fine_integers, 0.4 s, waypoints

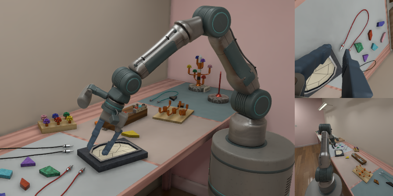R 395 578 99, 31 33 -89, 79 43 44, 36. Base. Camera -300 1431 604, 48 -83 -29, -86 -51 3
39537,57847,9858,14717,25578,6855,3590,0,0,0

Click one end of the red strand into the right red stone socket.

42643,61119,6389,17333,23007,5023,3590,22,3,-1
